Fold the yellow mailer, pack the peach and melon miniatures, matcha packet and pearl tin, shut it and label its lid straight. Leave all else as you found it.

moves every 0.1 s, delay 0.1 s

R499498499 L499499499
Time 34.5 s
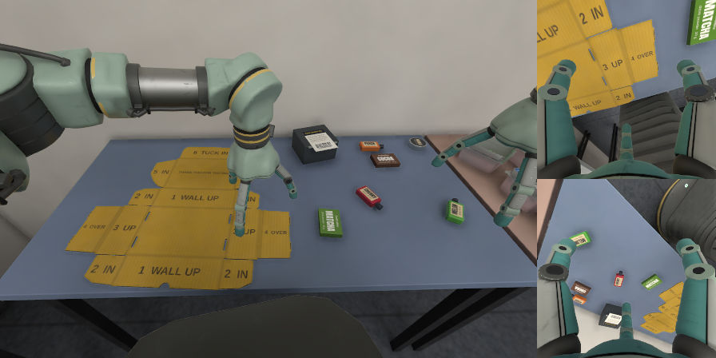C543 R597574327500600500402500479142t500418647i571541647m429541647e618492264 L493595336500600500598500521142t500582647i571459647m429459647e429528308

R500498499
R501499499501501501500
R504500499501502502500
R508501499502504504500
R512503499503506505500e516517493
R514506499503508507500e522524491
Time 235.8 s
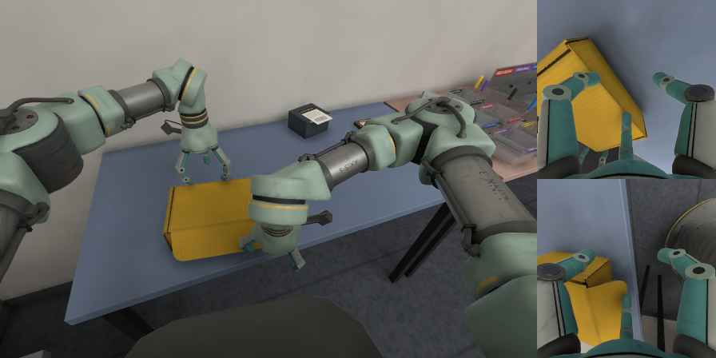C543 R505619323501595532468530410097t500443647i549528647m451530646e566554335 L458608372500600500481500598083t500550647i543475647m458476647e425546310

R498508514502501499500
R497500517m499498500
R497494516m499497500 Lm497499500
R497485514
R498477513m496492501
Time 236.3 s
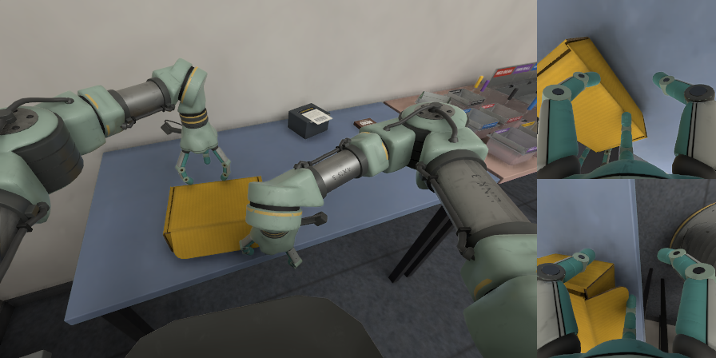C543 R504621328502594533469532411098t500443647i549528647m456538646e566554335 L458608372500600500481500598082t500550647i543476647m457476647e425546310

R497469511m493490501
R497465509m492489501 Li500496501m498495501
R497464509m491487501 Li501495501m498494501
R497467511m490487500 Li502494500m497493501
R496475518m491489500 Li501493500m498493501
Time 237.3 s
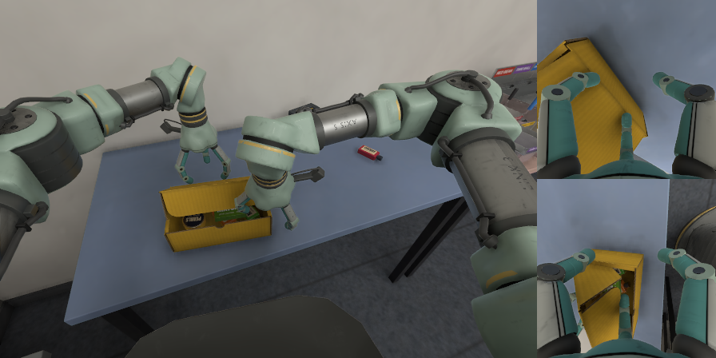C543 R501604341502594533468532411097t500443647i549528647m448523647e568542333 L458607372501600500481500598083t500550647i543474647m457475646e425545310

R502497482m497498499
R506497461m498499499
R508497446m499501500
R508495443m500502500 Li501497500m499493501
R501481455498505502500m503505501
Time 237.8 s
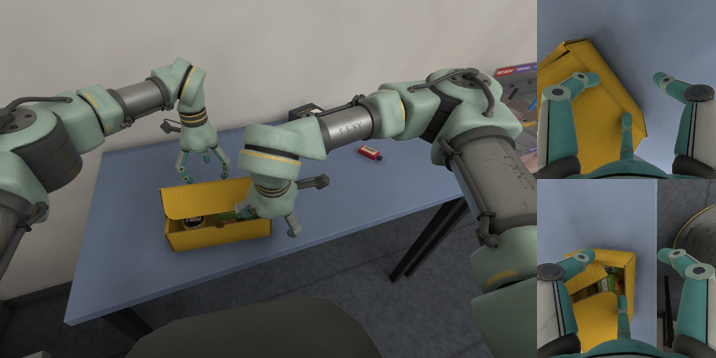C543 R504603328502594534468533411099t500443647i549528647m446522646e566541334 L458608372500600500481500598083t500550647i543474647m457476647e425545310

R492465471495509504500m505505501 Li501498500
R485453482493513505500
R482450485492513505500
R482449485492513505500m501501500 Li501498501m499493500
R483452486493512505500
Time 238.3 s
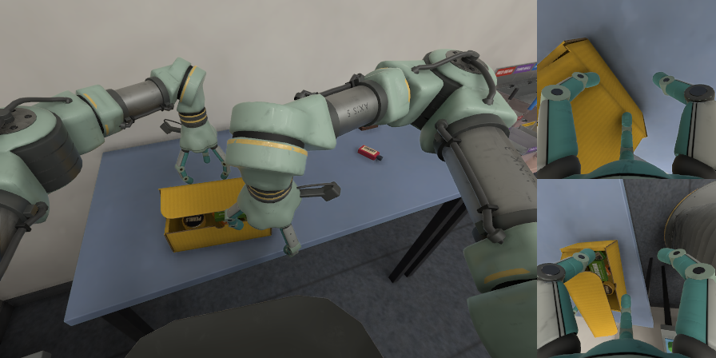C543 R500587316501596527453524415097t500443647i549528647m450528647e560533333 L458608372501600500481500598083t500550647i543475646m457476647e425546310

R489466490495509504500 Li501498501m499492500
Lm499491500
R499496498
hold
Lm500490500
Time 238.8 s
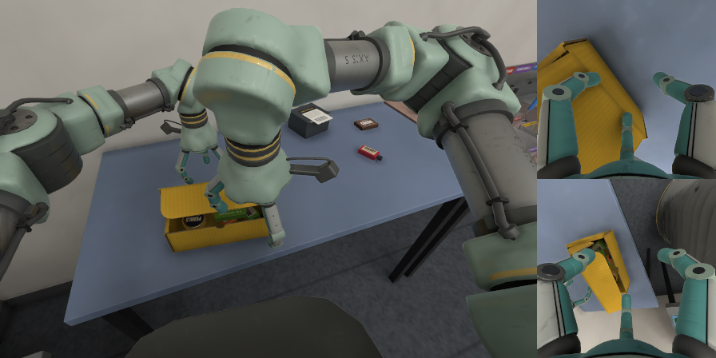C543 R496576313499598521444517419097t500443647i549528647m451528647e558529332 L458608372500600500481500598083t500550647i543475647m457477647e425546309

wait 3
R499499500 Lm500489500
hold
Li501498500
hold
hold
R491501512498503501500 Lm500489499
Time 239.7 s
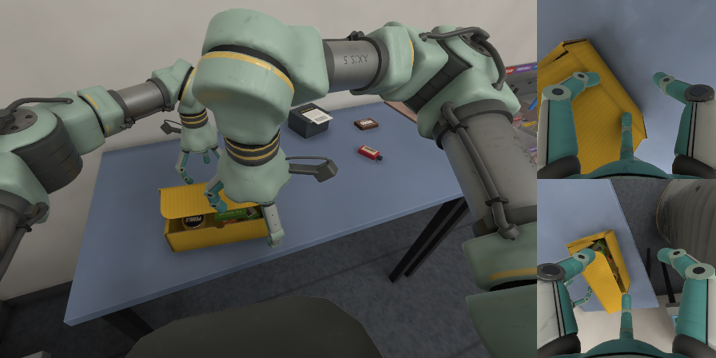C543 R496577313499598521444517419097t500443647i549528647m451528647e558529332 L458608372500600501481499598083t500550647i543475647m457476647e425546309

R482504525496507501500
R475507536494509501500 Lm500488499
R474507538494510501500 Lm500488500
R474506538495510502500
R475506537495510502500
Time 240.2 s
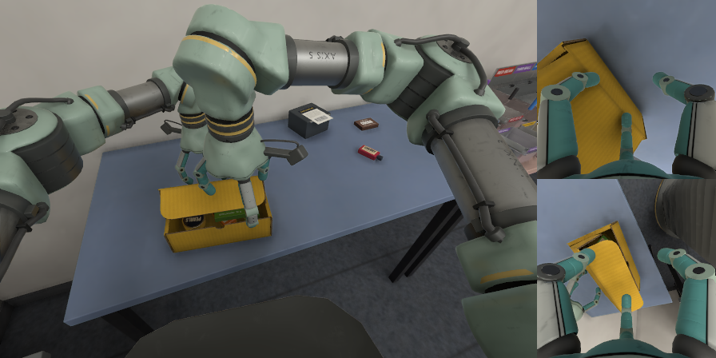C543 R486579327500599513434509426097t500443647i549528647m451528647e554532332 L458608372500600500480500598083t500550647i543474646m457475646e425546309

R475506537495509502500
R476507535496509502500 Li501500501
R483513525
R491521512501503501500e493520503
R498526503503501501500e499524504 Lm500489501
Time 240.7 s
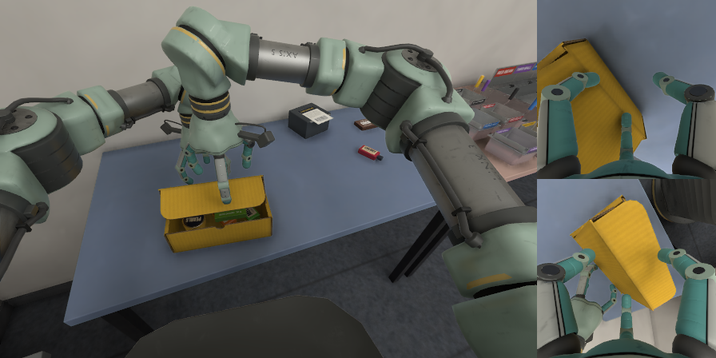C543 R477585341499600507426504433097t500443647i549528647m451528647e547537333 L458608372500600500480500598083t500550647i543474646m457475646e425545309

R500527500503500501500e502526504
R499525505504500501500e502521503 Li501500501
R497524511505500501500
R497521516 Li500501500m499488500
R497518517i498499500
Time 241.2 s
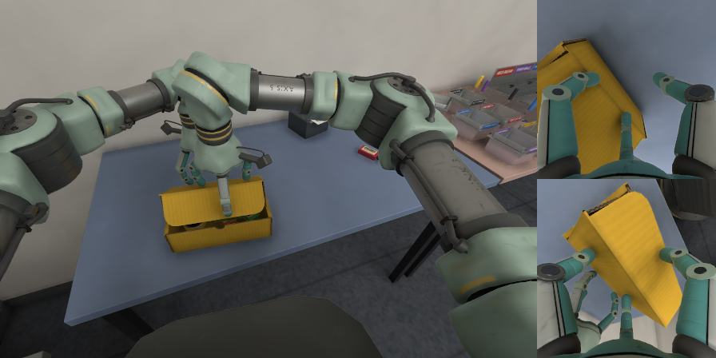C543 R476596344497599513425507434100t500443647i552530647m450528647e547546335 L458608372500600501480499598083t500550647i543475647m457476647e425546310

R498514510504500501500
R499513501508500502500t500503500i495497500m504498500
R501512493512500503500t500506500i491495501m508495500
R502512492513500503500
R502509493t500505500m508496500
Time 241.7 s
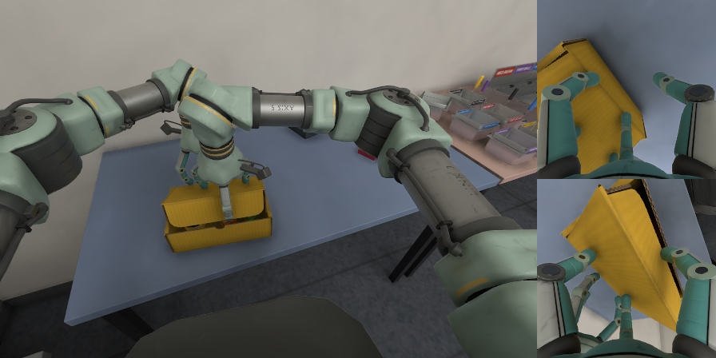C543 R476602346494597525425512435096t500445647i551529647m452526647e549550335 L458608372500600500480500598083t500550647i543475647m458475647e425546310

Rt500506500i491495500m508497500 Li500502501
Rt500504500i493497500m506499500 Li500501500
Rt500503500i495498500m504500500
Rt500502500i497499500m503500500 Lm499490500
Rt500501500i498499500m502501500 Li500499500
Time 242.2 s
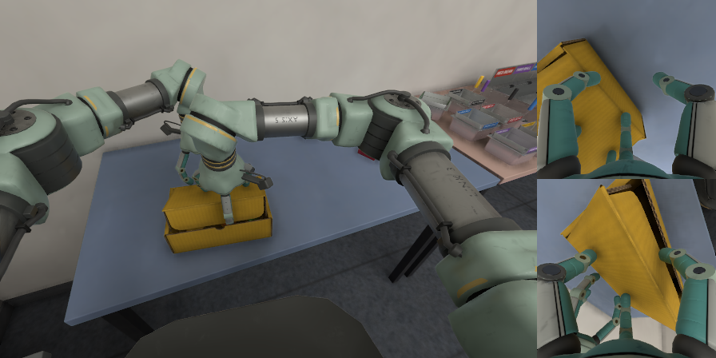C543 R476603346493596529425514435095t500445647i550529647m452526646e550551335 L458609372501600501480500598083t500550647i543476647m458474647e424546309

R501502496495500498500m501501500
R501502494490500497500t500500501i498499500 Lm498491500
R502503492487500497500t500500501m501502500
R502503491485501497500t500501500
R503505490485501497500
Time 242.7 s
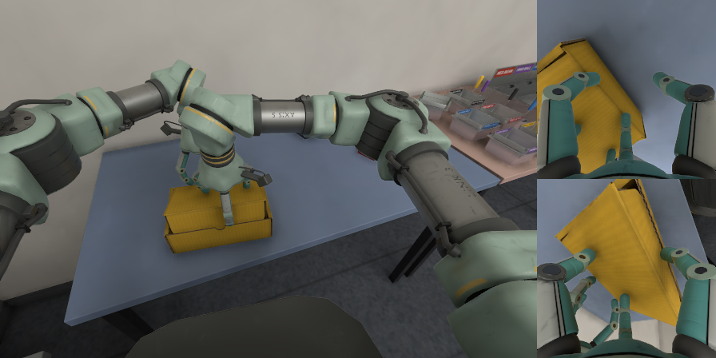C543 R476604344496598517426509434097t500443647i550529647m450525646e549551335 L458609372501600500481500598084t500550647i543475647m457474646e424546309

R502507490485501497500t500501500m502503501
R502513491487500498500 Lm498492500
R502517491490500498500
R502515493 Lm498493500
Rt500502500i498499500m505500500
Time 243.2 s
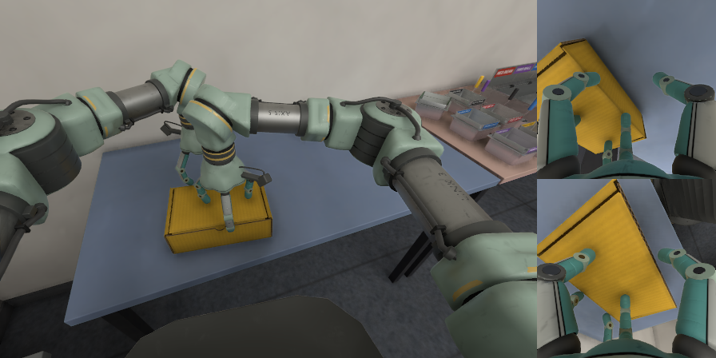C543 R477609341499600501425500434098t500444647i549528647m449527646e547555335 L458609372501600500481500598083t500550647i543475647m457474646e424546309

Rt500499500i500501500m502502500 Lm498493501
Ri500501500 Lm498493501
Ri501500500
Rt500499500m502502501 Lm498494501
Rm503503501
R501500497t500503500i497498500m506500501 L501501497t500496500i496502500m502499501
R504484499500499501500t500511500i490495500m512495501 L501490497t500488500i490506500m510506501
R509466502502499502500m512495500 L501477498t500488500i490506500m510507501
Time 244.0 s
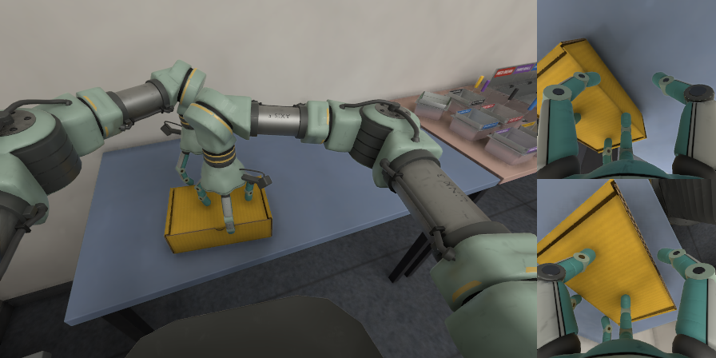C543 R478608341499600501425500434091t500447647i547526647m453527647e548555335 L458608372501600500481500598077t500546647i540477647m459475647e424546309

R521459508505497506500t500509500i490494500m510494500 L500464499501500500500t500488500i490506500m510507500
R533467512507496510500t500511500i490494500m510494500 L501461499t500488500i489506500m511507500
R547482517509493514500t500511500i490494500m510494500 L501472498t500496499i495503499m505503499
R555492522511492516500t500512500i489494500m511494500 L501486499t500489497i485508495m515509495
R560498525512492517500t500509500 Lt500499499i498501499m502501499
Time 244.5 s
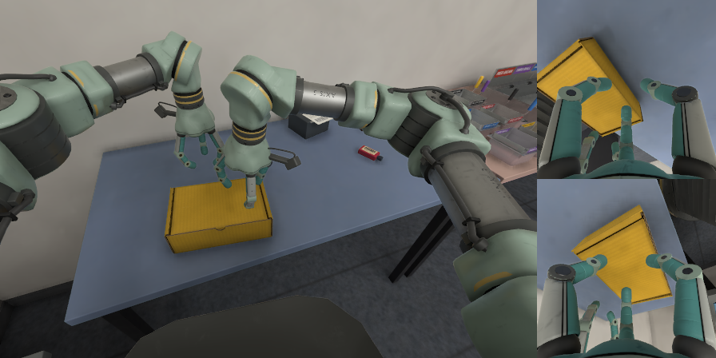C543 R492596348482598512431496428056t500464647i532518647m469518647e571552334 L458596372501600501481499598045t500531646i526485646m473484646e425538309

R560499525513492517500t500505499i494497499m506497499 Lt500490497i489506496m511507496
R560499524513491517500t500504500i497498500m503498500 Lt500501502i503498502m497499502
R559498524513491517500t500503499i497498499m503498499 Lt500495499i493504498m507504498
R559499524512491517500t500506499i494496498m506496498 Lt500504502i505497502m496497502
R559499525512492518500t500501500i498499500m502499500 Li504498502m497498502
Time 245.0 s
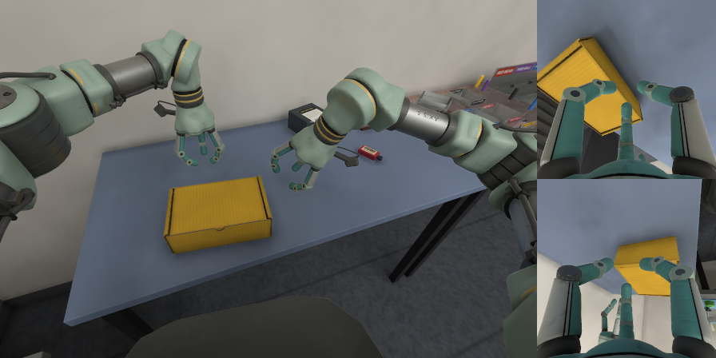C543 R518596360455586525443494418040t500472646i525514646m476514646e606563318 L458596372501600501481499598031t500525645i520488644m480489644e425538309

R559500525512492518500t500504499i495497499m505497499 Lm495497502
R559500525513492518500t500499500i501501501m498501501
R559499525513491517500t500499501
R559499525513491517500t500498501
R558499526513491517500
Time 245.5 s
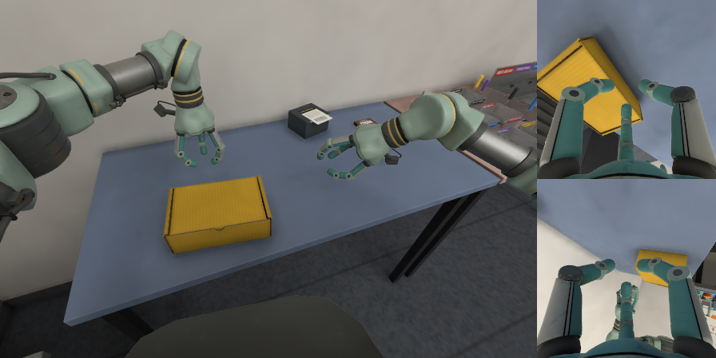C543 R543596372430565531456495410038t500472647i523513646m476514646e626570297 L458596372501600501481499598041t500528646i525486647m475486646e425538309

R558499525513492518500
R558499525514492518500
R555499524513492517500
R537499516509494512500
R516498507505497506500
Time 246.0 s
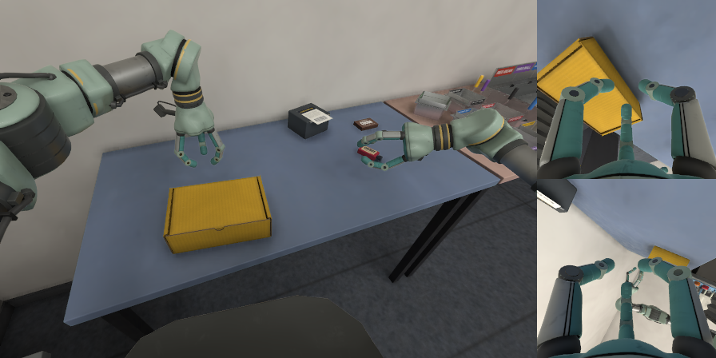C543 R567596383413538531467502406039t500472647i524514646m476514646e626576294 L458596372501600501481499598041t500528646i525486647m475486646e424538309

hold
hold
hold
hold
hold
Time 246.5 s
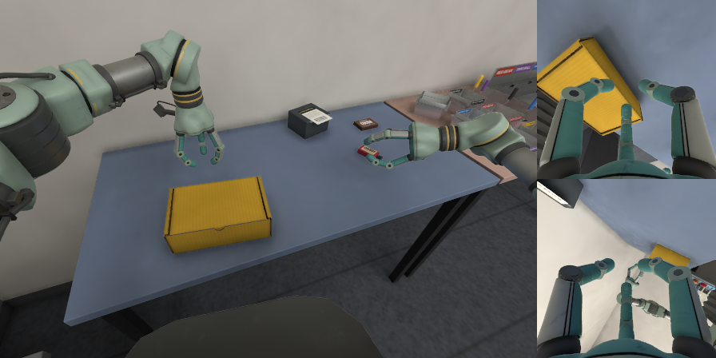C543 R568595384412537531468503405039t500472647i524514646m476514646e626576295 L458596372501600501481499598041t500528646i525486647m475486646e425538309

hold
L498499498
hold
hold
hold
B500499500
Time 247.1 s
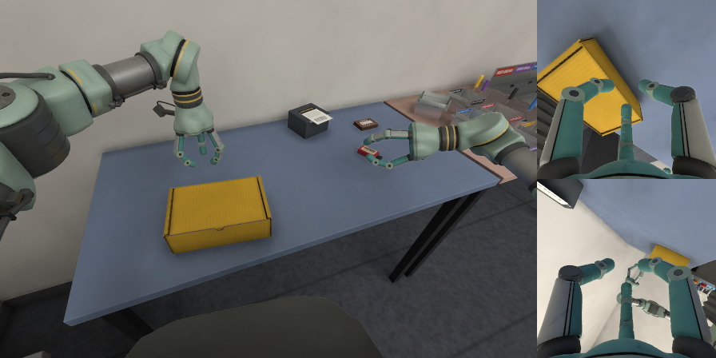C543 R568595384412537531468503405039t500472647i524514646m476514646e626576295 L458596372501600501481499598041t500528646i525486647m475486646e424538309

B501494504
L500499498 B504486510
B507475518
B510464525
B512455532
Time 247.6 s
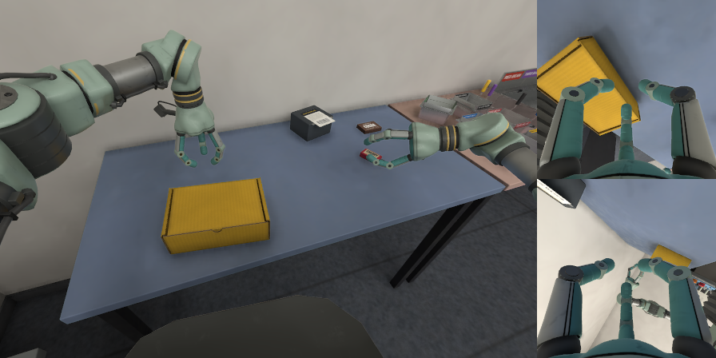C543 R569595384412537531468503405039t500472647i524514646m476514646e627576296 L458596373501600501481499598041t500528646i525486647m475486646e426538309

B515448537
R501499499 B517442541
B518439544
B518438545
B518438544
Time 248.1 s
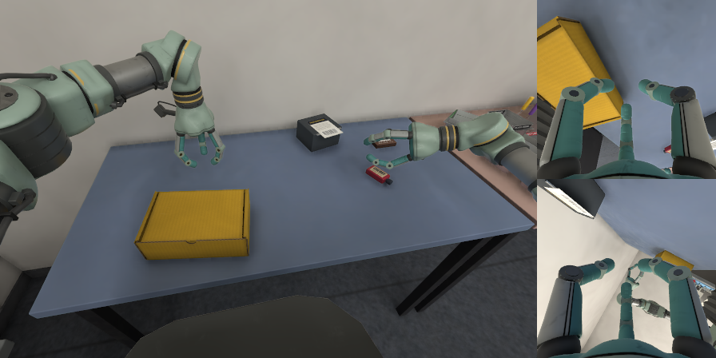C543 R568596384412537531468503405039t500472647i524514646m476514646e625576295 L458596372501600501481499598041t500528646i525486647m475486646e424538309

B517440542
B516445540
B514451535
B512459530
B509468523
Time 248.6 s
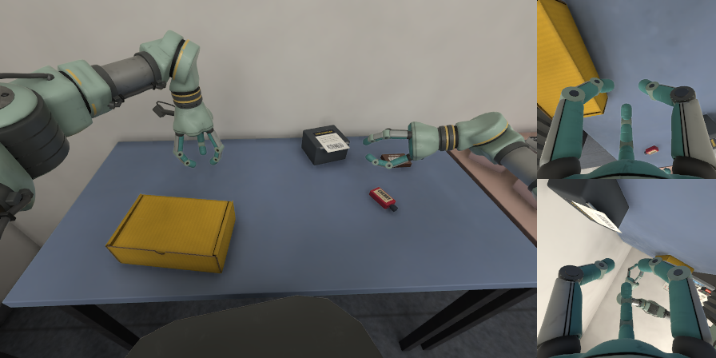C543 R568596384412537531468503405039t500472647i524514646m476514646e625576294 L457596372501600501481499598041t500528646i525486647m475486646e423538308

B506478516
B503489508
hold
hold
hold
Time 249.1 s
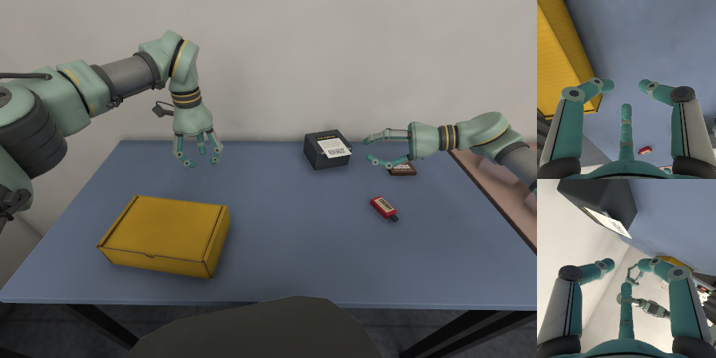C543 R568595384412537531468503405039t500472647i524514646m476514646e626576295 L457596372501600501481499598041t500528646i525486647m475486646e424538308

hold
hold
hold
hold
hold
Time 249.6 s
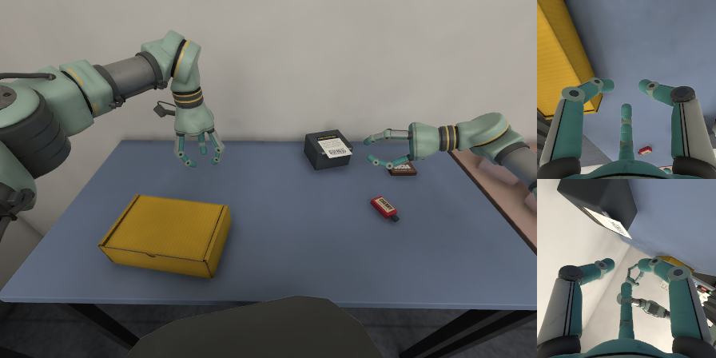C543 R568595384412537531468503405039t500472647i524514646m476514646e626576295 L458596372501600501481499598041t500528646i525486647m475486646e424538308

hold
hold
hold
R493513502
R487527507
R480535514
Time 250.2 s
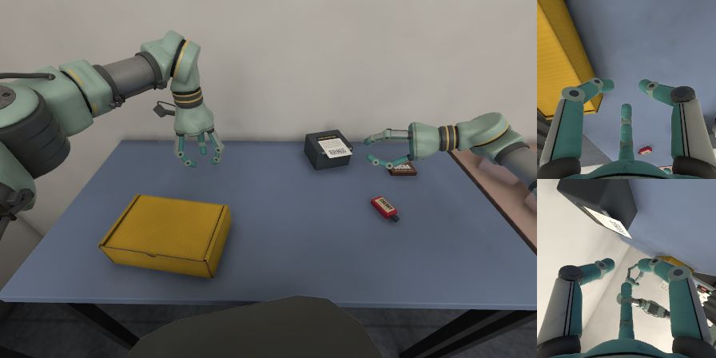C543 R567598384412537531468503405039t500472647i524514646m476514646e624578296 L458596372501600501481499598041t500528646i525486647m475486646e424538309

R479530518
R484519514
R491508506
hold
hold
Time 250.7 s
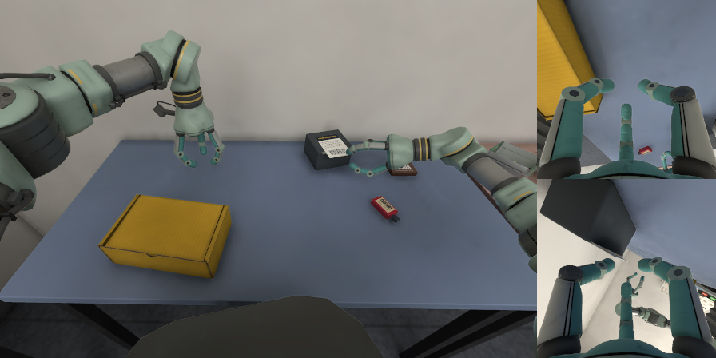C543 R561608390412537531468503405039t500472647i524514646m476514646e618583301 L458596372501600501481500598041t500528646i525486647m475486646e425538308

hold
hold
hold
hold
R499497499
hold
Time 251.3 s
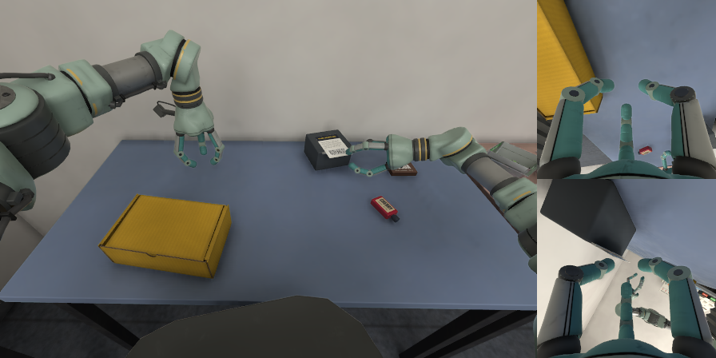C543 R561608390412537531468503405039t500472647i524514646m476514646e618583301 L458596372501600501481499598041t500528646i525486647m475486646e424538308

hold
R499498498
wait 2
R496498503
R493498507
R490498511
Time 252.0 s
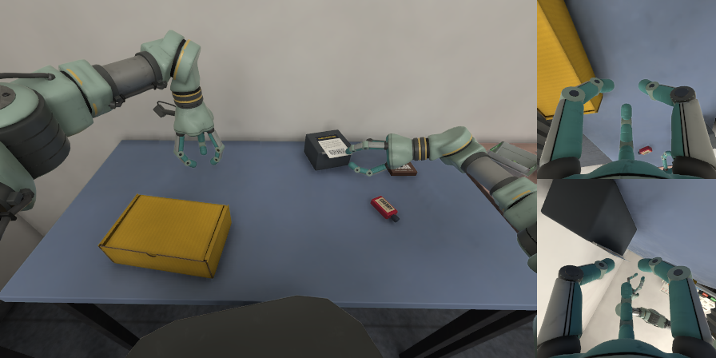C543 R560608391412537531468503405039t500472647i524514646m476514646e617583302 L458596372501600501481499598041t500528646i525486647m475486646e424538309

R490499512
R490499512
R492499511
R494498507
hold
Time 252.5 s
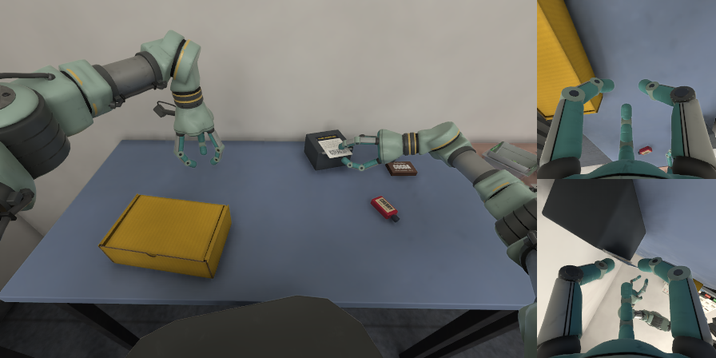C543 R556608397412537531468503405039t500472647i524514646m476514646e612583308 L458596372501600501481499598041t500528646i525486647m475486646e424538308

hold
R499498498
hold
Rt500504500i497498500m503498500
Rt500505500i496498500m504498500
Rt500505500
Rt500505500i496498500m504498500
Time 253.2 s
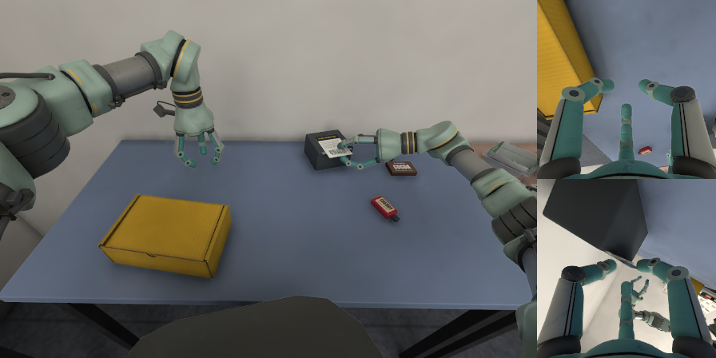C543 R556608397412537531468503405032t500476647i521512646m479512646e611583308 L458596372501600501481499598041t500528646i525486647m475486646e424538308

Rt500505500i496498500m504498500
Rt500505500i496498500
Rt500505500i496498500m504498500
Rt500505500i496498500m504498500
Rt500505500i496497500m504498500
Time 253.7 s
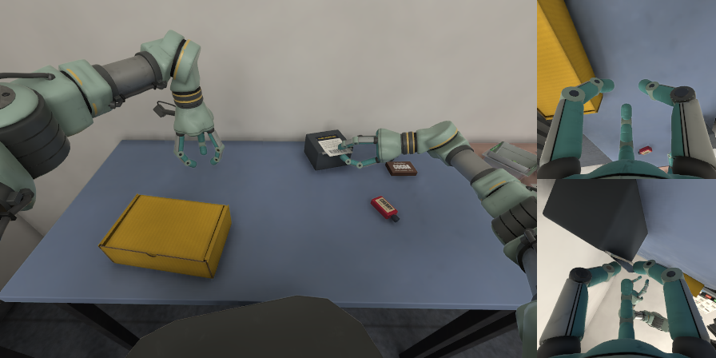C543 R556608397412537531468503405019t500484647i515509646m484510646e611583308 L458596372501600501481499598041t500528646i525486647m475486646e424538308

Rt500505500i496497500m504498500
Rt500505500i496497500m504498500
Rt500505500i496498500m504498500
Rt500505500i496498500m504497500
Rt500506500i496497500m504497500
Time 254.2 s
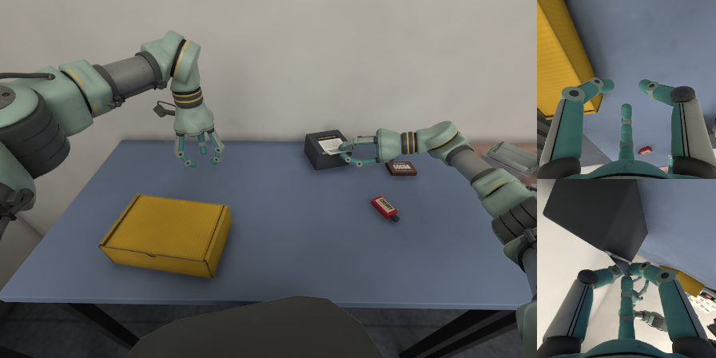C543 R556608397412537531468503405007t500490647i511506647m489507647e611583308 L458596372501600501481499598041t500528646i525486647m475486646e424538308

Rt500506499i495497500m504497500
Ri499499499m504498500
Rm505498500
Rt500507496i493495496m504498497
Rt500514492i483490490m513492491
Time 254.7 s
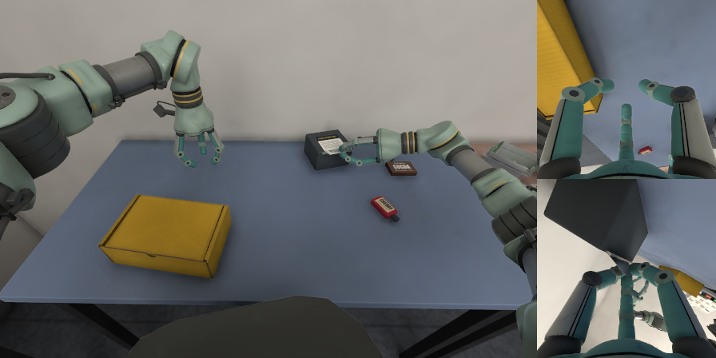C543 R556608397412537531468503405002t500493648i510506647m494504647e611583308 L458596372501600501481499598041t500528646i525486647m475486646e424538308

Rt500515492i481489489m514491489
Rt500516491i480488487m515490489
Rt500518489i479487485m517489487
Rt500520488i477486483m519488485
Rt500522486i475485480m521487482
Rt500523485i474485479m522486481
hold
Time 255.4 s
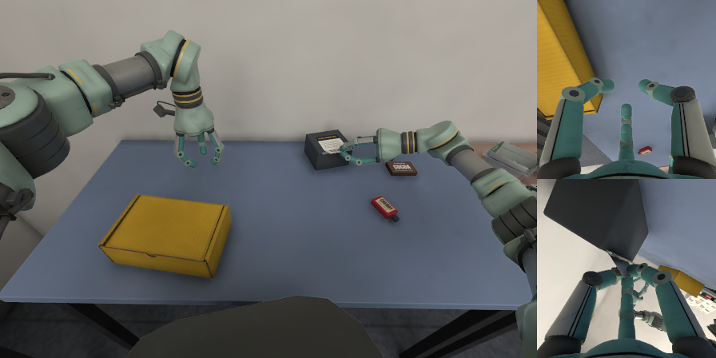C543 R556608397412536531468503405000t500494647i508505646m496504645e611583308 L458596372501600501481499598041t500528646i525486647m475486646e424538308

R499498498
R499491500
R498484503
R498477506
R497475508t500520488i477486483m520488485
R496475510t500516491i482488488m516490489
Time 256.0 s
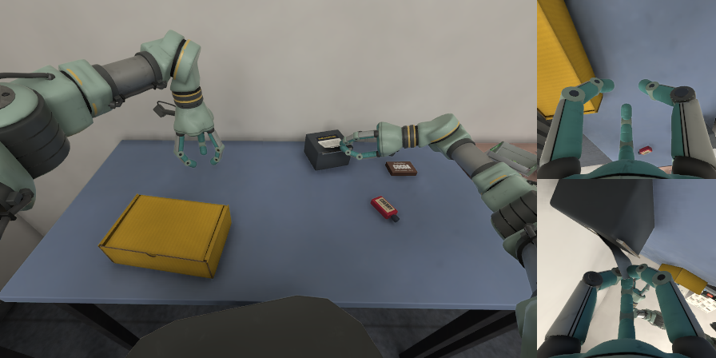C543 R556602400412537531468503405000t500495647i507505646m495503645e610580310 L458596372501600501481499598041t500528646i525486647m475486646e424538308

R496475511i482488487
R496474512
R496474511m516490488
R496474509
R497475506
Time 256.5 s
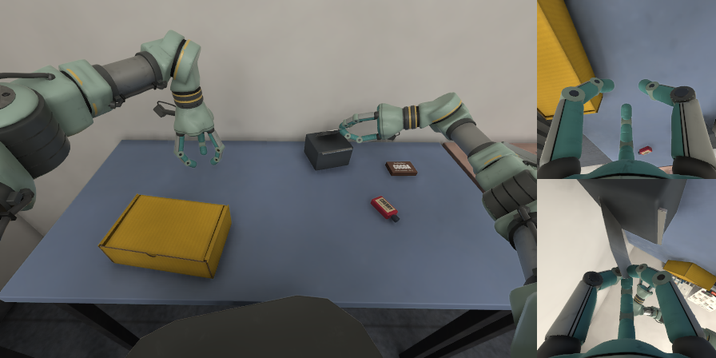C543 R554591405412537531468503405000t500494647i507505646m495504645e606573316 L458596372501600501481499598041t500528646i525486647m475486646e424538308

R497482503
hold
hold
hold
hold
